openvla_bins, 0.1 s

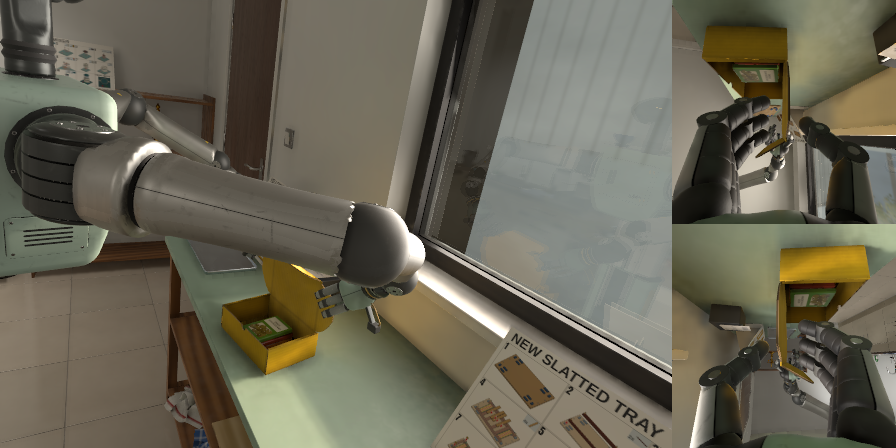R -6 183 982, -55 35 76, -76 16 -63, 34, tips 0 -27 144, 23 25 146, 0 25 146, -23 25 146. L -221 73 1211, 43 85 -31, 76 -16 63, 34, tips 0 27 144, 23 -24 146, 0 -25 146, -23 -25 146. Base. Camera 669, 15 -94 -31

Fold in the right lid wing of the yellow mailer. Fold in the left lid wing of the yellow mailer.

126 129 131 128 128 128 56 128 129 128 128 127 128 128 127 128 128 127 128 130 131 127 128 128 128 55 128 127 128 128 128 128 128 129 128 128 129 128 128 128 128
